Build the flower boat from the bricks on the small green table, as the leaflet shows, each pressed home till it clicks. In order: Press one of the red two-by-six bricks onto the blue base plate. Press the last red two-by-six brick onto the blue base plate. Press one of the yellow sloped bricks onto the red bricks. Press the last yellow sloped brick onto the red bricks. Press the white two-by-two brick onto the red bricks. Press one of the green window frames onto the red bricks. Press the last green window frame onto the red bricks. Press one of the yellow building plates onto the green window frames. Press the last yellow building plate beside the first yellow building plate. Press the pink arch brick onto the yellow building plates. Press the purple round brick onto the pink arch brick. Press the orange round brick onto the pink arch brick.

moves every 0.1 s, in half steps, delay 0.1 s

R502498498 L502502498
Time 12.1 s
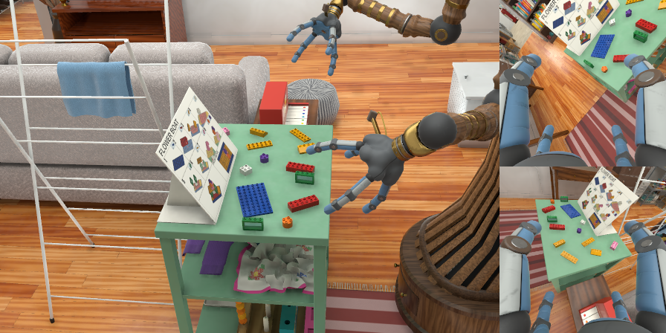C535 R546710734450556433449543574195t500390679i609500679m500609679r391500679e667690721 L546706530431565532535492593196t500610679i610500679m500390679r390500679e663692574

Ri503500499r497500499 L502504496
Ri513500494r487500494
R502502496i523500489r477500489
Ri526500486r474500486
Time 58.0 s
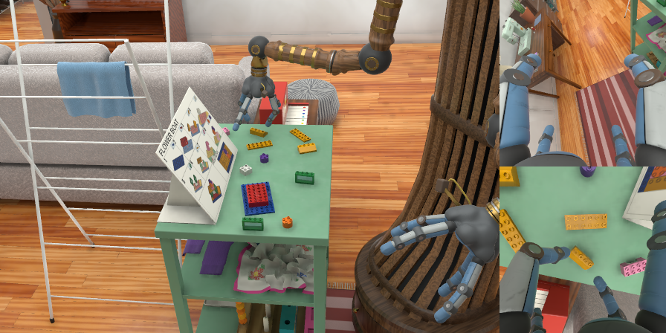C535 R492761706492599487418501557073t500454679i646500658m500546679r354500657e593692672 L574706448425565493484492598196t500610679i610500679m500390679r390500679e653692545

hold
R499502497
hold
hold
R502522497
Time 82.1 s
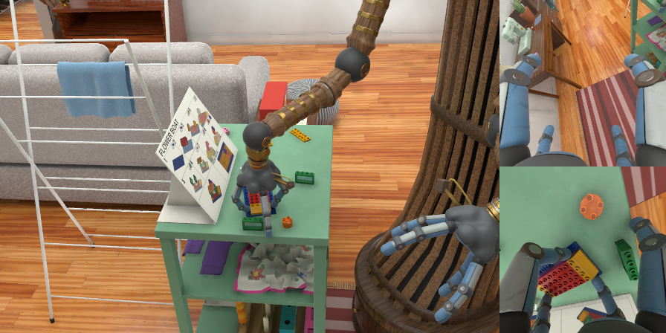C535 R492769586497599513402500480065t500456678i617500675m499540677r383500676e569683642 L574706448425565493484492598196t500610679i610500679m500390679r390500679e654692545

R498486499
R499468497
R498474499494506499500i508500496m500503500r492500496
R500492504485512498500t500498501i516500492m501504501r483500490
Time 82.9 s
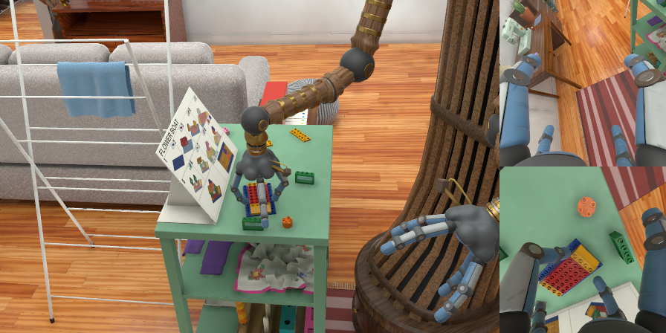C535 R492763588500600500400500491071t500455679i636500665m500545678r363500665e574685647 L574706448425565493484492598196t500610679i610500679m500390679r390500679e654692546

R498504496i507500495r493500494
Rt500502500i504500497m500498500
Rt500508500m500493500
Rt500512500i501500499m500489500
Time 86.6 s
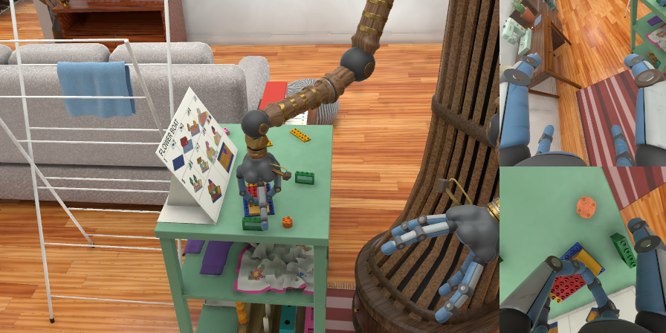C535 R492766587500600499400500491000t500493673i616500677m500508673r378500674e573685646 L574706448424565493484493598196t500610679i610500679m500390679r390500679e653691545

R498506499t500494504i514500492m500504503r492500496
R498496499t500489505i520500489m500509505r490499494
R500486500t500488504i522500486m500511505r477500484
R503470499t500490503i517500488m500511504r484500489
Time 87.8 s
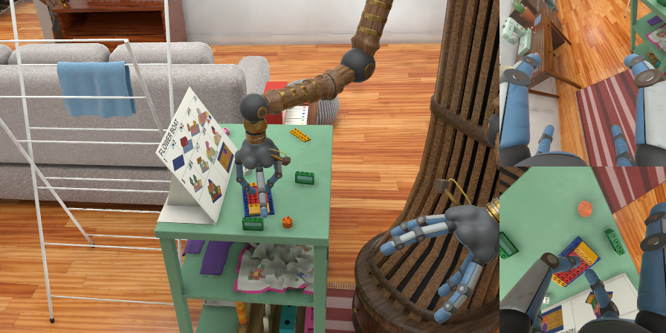C535 R492754587500600499400500492020t500480679i643500661m500520679r353500657e575686647 L574706448425565493484492598196t500610679i610500679m500390679r390500679e653692545

Rt500487504i499500500m500513504r506500505
Rt500458509i488500508m500542508r517500512
Rt500437507i477500514m500563506r528500518
Rt500430497i474500513m500575496r530500516
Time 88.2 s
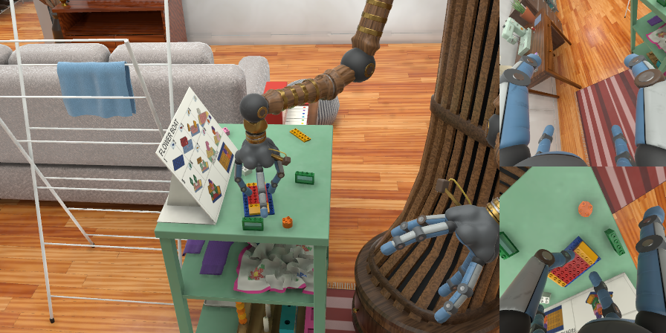C535 R492754587500600499400500492070t500454686i632500669m500543686r364500665e575686647 L574706448425565493484492598196t500610679i610500679m500390679r390500679e654692545

Rm500555492
Rt500472492i491500502
Rr504500502
hold
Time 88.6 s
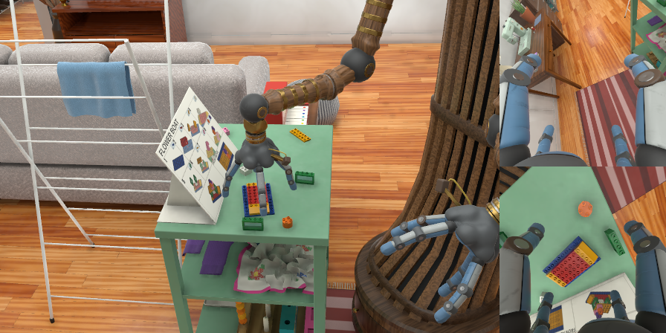C535 R492754587500600499400500492195t500393680i610500679m500608680r389500678e575686647 L574706448425565493484492598196t500610679i610500679m500390679r390500679e654692545

Rt500498499
R498506499t500507499i497500499m500498499r504500500
R497506505t500513500i492500500m500492500r509500500
R496504514i489500500m500489500r512500500
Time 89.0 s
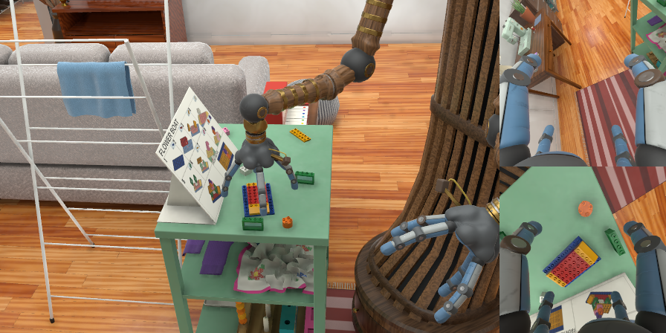C535 R492754588500600499400500491194t500394679i607500679m500608679r392500679e575686647 L574706448425565493484492598196t500610679i610500679m500390679r390500679e654692545

R495504525t500509500i489500500m500489500r511500500
R495506532t500505500i490500500m500490500r511500500
R494508541t500504499i490500499m500490499r511500499
R493506547t500504500i490500500m500490500r511500500
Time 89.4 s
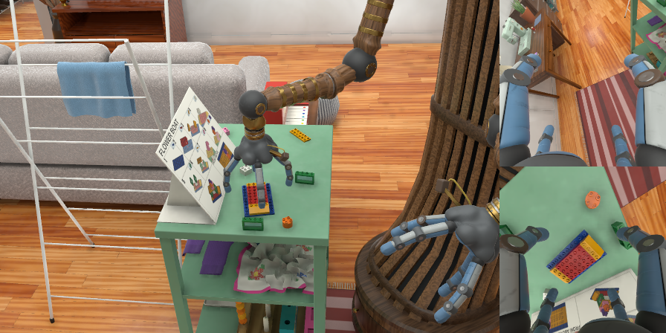C535 R492754594500600499400500491168t500406679i594500679m500594679r407500679e576687650 L574706448425565493484492598196t500610679i610500679m500390679r390500679e654692545

R492506551t500506500i489500500m500489500r512500500
R492508551t500507500i488500500m500488500r513500500
R493506538501494498500t500508500i489500500m500489500r512500500
R496506523501484498500t500508500i489500500m500489500r512500500
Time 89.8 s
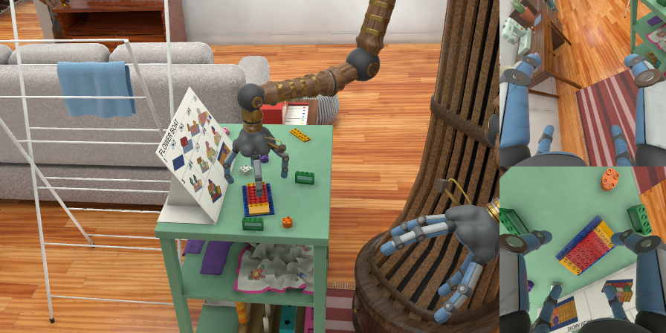C535 R490755606500600499400500491147t500414679i580500679m500580679r422500679e580688654 L574706448425565493484492598196t500610679i610500679m500390679r390500679e653692545

R495506516502480501500t500509500i488500500m500488500r512500500
R496504511502480501500t500509500i488500500m500488500r512500500
R497504510500480500500t500509500i488500500m500488500r512500500
R497504510500480500500t500509500i488500500m500488500r512500500
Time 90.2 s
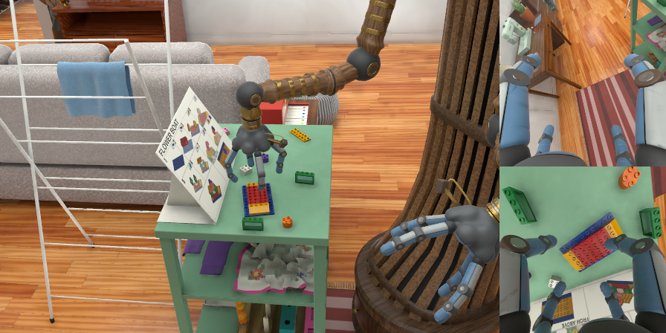C535 R489755610500600499403500476123t500424679i566500679m500567679r436500679e581689655 L574706448425565493484492598196t500610679i610500679m500390679r390500679e653692545

R497504512502480501500t500511500i488500500m500488500r512500500
R497504512502480501500t500512500i487500500m500487500r512500500
R497504510501480498500t500512500i487500500m500487500r512500500
R497504510501482498500t500512500i487500500m500487500r512500500
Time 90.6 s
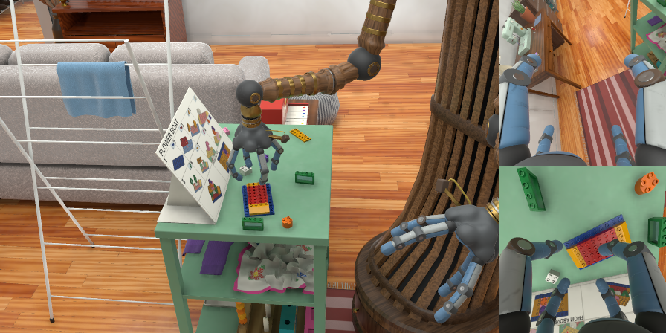C535 R489755613500600499408500460095t500438679i552500679m500552679r450500679e581689657 L574706448425565493484493598196t500610679i610500679m500390679r390500679e653692545

R496504511500480500500t500512500i487500500m500487500r512500500
R497504512500480500500t500512500i487500500m500487500r512500500
R497504512500480500500t500512500i487500500m500487500r511500500
R497504512500480500500t500512500i494500500m500493500r506500500
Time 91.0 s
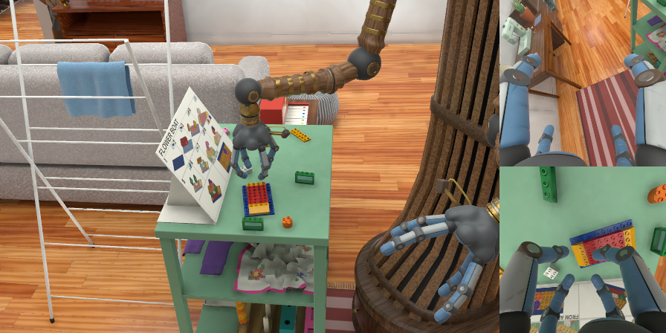C535 R489755616501600499415500447064t500453679i537500679m500537680r464500679e582689657 L574706448425565493484492598196t500610679i610500679m500390679r390500679e653692545

R494504522502486501500t500512500i495500499m500495499r505500500
R493506535502492501500t500506500i497500499m500497499r502500499
R491506546t500502498i493500497m500493497r507500497
R488506551t500502500i499500500m500499500r501500500
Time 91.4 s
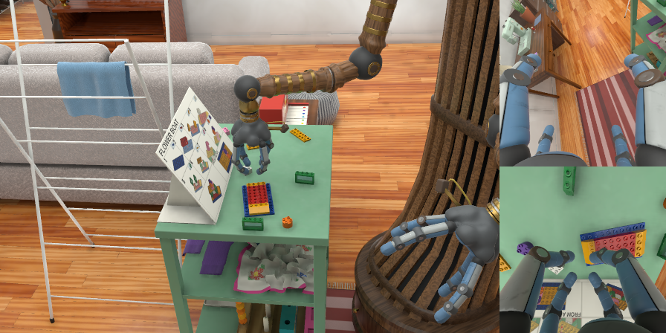C535 R488756623500600499421500439046t500465679i530500679m500530679r470500679e583690659 L574706448425565493484492598196t500610679i610500679m500390679r390500679e653692545

R485508552t500501500i499500500m500499500r501500500
R484508551t500504499i497500499m500497499r503500499
R481508543t500507497i491500496m500491496r509500496
R479508534t500503501i502500501m500502501r498500501
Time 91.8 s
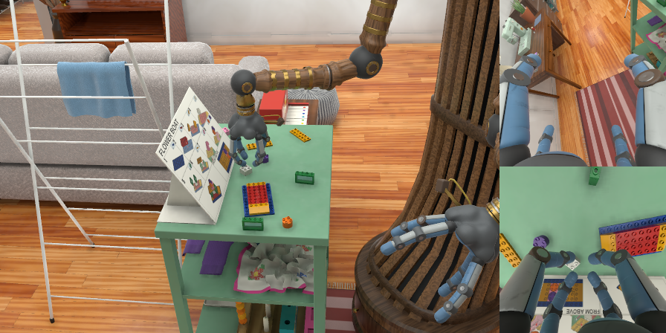C535 R484757635500600499421500439040t500468678i527500678m500527678r473500678e583690661 L574706448425565493484492598196t500610679i610500679m500390679r390500679e653692545

R479508527t500500501i501500500m500501500r500500501
R480508521t500497502i507500503m500507503r493500503
R486512512t500500501
R492516505r497500501
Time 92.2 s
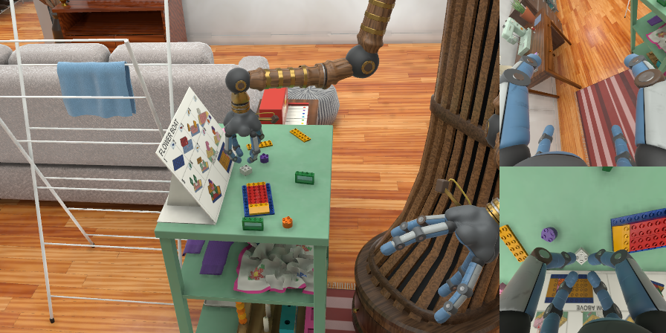C535 R480758641500600499421500439039t500469679i528500678m500528678r472500678e581689662 L574706448425565493484492598196t500610679i610500679m500390679r390500679e653692545

R496514500t500501500
R498514499
R498512499
R499510497
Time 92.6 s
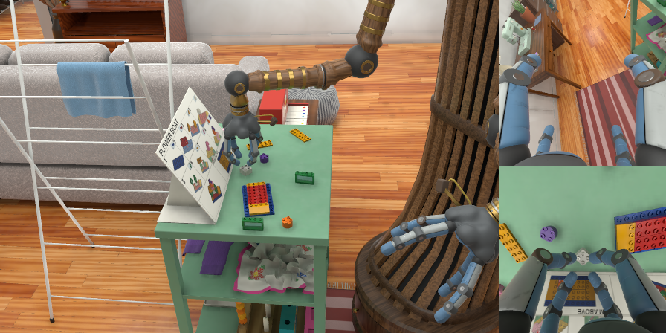C535 R480761642500600500421500439040t500470679i530500679m500530679r470500679e580689662 L574706448425565493484492598196t500610679i610500679m500390679r390500679e653692545

hold
hold
hold
R501524498
R505544499
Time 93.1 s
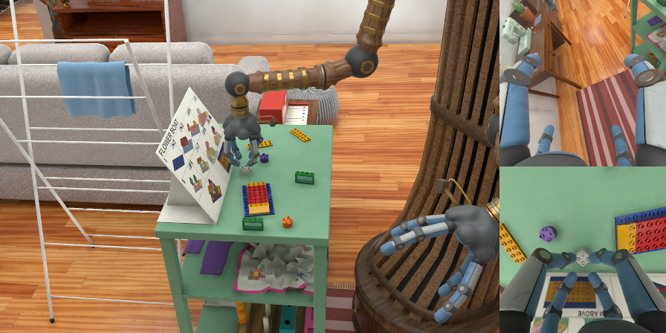C535 R480761642500600500421500439040t500470679i530500679m500530679r470500679e580689662 L574706448425565493484492598196t500610679i610500679m500390679r390500679e653692545

R504544498
R499534497
R499520497
hold
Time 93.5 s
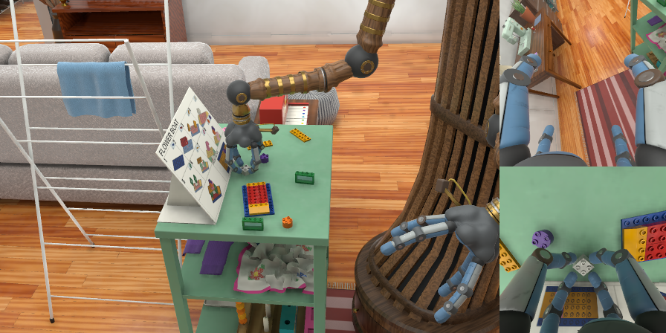C535 R480770642500600500421500439041t500470679i530500679m500530679r470500679e580689662 L574706448425565493484492598196t500610679i610500679m500390679r390500679e653692545

R499504497
Rt500503500i497500500m500497500r503500500
Rt500505500i495500500m500495500r505500500
Rt500505500i495500500m500494500r505500500
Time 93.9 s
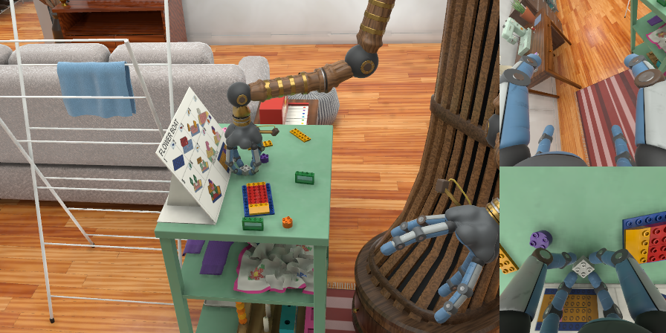C535 R480770642500600500421500439040t500470679i530500679m500530679r471500679e580689662 L574706448425565493484492598196t500610679i610500679m500390679r390500679e653692545

Rt500505500i494500500m500494500r506500500
Rt500505500i494500500m500494500r506500500
Rt500501500i494500500m500499500r506500500
Rt500503498i496500497m500495497r504500497
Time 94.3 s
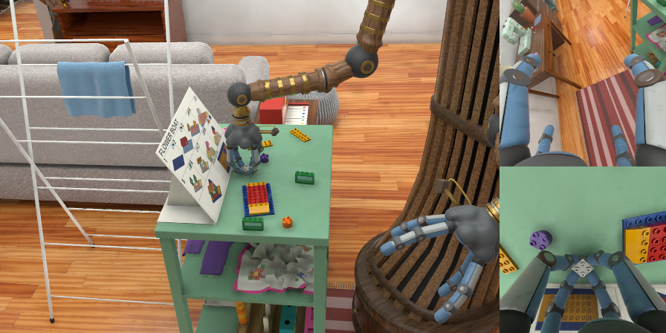C535 R480770642500600500421500439029t500476679i524500680m500524680r476500680e580689662 L574706448425565493484492598196t500610679i610500679m500390679r390500679e653692545

Rt500506497i491500495m500490495r509500495
Rt500509495i487500492m500486492r513500492
Rm500487494
R499498497r512500494
